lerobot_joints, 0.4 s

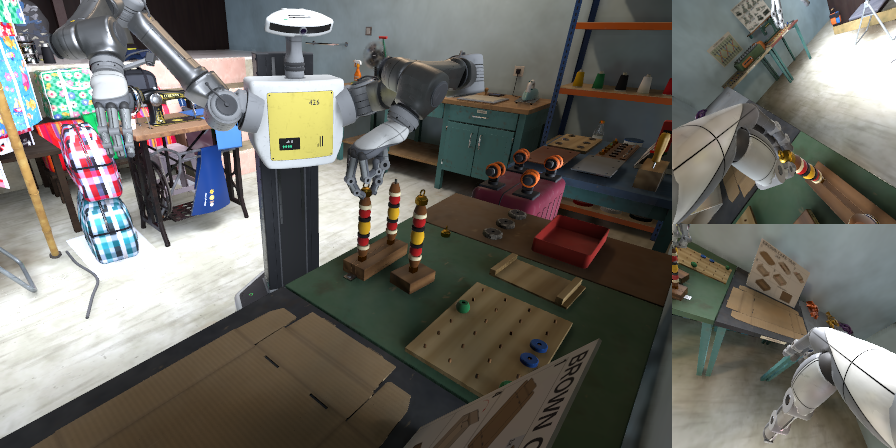R joints 30 147 -46 117 -33 33 162, 424 -473 1079, 0 0 -100, 100 0 0, 104, tips 9 -10 133, 25 112 135, 7 113 135, -11 113 131. L joints 98 45 -75 89 120 -59 -26, 658 -12 1002, 0 0 -100, -5 100 0, 15, tips 16 -34 133, 25 -65 136, 6 -65 135, -12 -47 60. Torso joints 586. Base. Camera 1363 -344 1305, -84 32 -44, 35 94 1
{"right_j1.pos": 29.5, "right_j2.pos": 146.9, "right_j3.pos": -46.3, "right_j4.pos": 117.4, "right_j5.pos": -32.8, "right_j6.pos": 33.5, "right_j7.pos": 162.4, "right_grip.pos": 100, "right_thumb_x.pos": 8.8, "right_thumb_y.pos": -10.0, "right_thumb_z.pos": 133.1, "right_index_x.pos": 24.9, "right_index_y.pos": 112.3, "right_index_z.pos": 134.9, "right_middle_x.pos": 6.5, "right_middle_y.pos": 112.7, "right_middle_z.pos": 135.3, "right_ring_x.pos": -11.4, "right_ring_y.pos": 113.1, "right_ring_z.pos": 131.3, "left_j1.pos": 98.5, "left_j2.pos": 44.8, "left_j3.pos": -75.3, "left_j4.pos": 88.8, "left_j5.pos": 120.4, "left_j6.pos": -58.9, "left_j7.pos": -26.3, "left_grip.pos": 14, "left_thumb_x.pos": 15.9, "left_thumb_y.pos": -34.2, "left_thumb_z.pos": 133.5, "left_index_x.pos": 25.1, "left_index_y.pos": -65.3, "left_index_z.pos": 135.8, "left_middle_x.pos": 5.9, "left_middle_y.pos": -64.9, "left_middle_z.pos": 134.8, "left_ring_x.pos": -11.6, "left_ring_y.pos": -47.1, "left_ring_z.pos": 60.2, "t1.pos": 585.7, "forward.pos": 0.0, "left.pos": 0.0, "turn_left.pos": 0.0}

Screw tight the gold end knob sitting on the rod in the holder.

{"right_j1.pos": 29.6, "right_j2.pos": 146.9, "right_j3.pos": -46.3, "right_j4.pos": 117.5, "right_j5.pos": -32.8, "right_j6.pos": 33.5, "right_j7.pos": 162.4, "right_grip.pos": 100, "right_thumb_x.pos": 8.8, "right_thumb_y.pos": -9.9, "right_thumb_z.pos": 133.1, "right_index_x.pos": 24.9, "right_index_y.pos": 112.2, "right_index_z.pos": 134.9, "right_middle_x.pos": 6.5, "right_middle_y.pos": 112.7, "right_middle_z.pos": 135.4, "right_ring_x.pos": -11.4, "right_ring_y.pos": 113.0, "right_ring_z.pos": 131.4, "left_j1.pos": 96.2, "left_j2.pos": 41.2, "left_j3.pos": -70.0, "left_j4.pos": 81.6, "left_j5.pos": 124.9, "left_j6.pos": -69.0, "left_j7.pos": -41.4, "left_grip.pos": 0, "left_thumb_x.pos": 15.9, "left_thumb_y.pos": -61.7, "left_thumb_z.pos": 122.5, "left_index_x.pos": 22.2, "left_index_y.pos": -47.1, "left_index_z.pos": 128.7, "left_middle_x.pos": 6.0, "left_middle_y.pos": -53.3, "left_middle_z.pos": 129.6, "left_ring_x.pos": -11.6, "left_ring_y.pos": -47.1, "left_ring_z.pos": 60.2, "t1.pos": 585.8, "forward.pos": 0.1, "left.pos": 0.0, "turn_left.pos": 0.0}
